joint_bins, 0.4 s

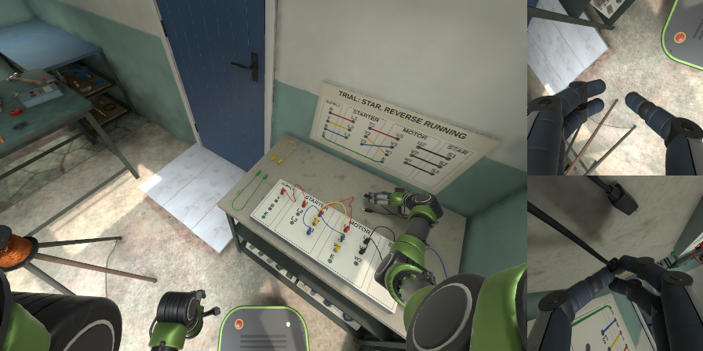R joints 43 25 58 38 -52 -158, 612 -493 839, 48 63 -61, -55 76 35, 0, tips 0 -9 144, 12 13 147, -12 -1 142. L joints -3 -48 130 4 -95 13, 193 221 806, 43 7 -90, -89 -16 -44, 21, tips 0 20 145, 12 -19 147, -12 -19 147. Torso joints 663. Base. Head 0 53. Camera 105 0 1661, 60 0 -80, 0 -100 0

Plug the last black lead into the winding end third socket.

128 127 130 127 128 129 0 128 128 128 128 128 128 128 128 128 130 128 128 128 128 126 43 128 128 128 128 128 128 128 128 128 128 128 128 128 128 128
